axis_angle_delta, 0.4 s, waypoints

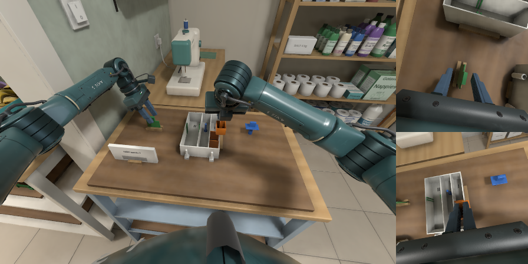R 543 -20 951, 54 2 -84, 5 -100 1, 7. L 612 257 866, 0 -39 -92, -100 0 0, 40. Base. Head 7 43. Camera 112 10 1277, 72 8 -69, 11 -99 0

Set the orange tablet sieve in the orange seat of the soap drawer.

right position: 0.9 2.0 -1.6; rotation: 0.10 -0.18 -0.98 2.7; gripper: 0.0
left position: 0.0 0.0 0.1
base: 0.0 0.0 0.0
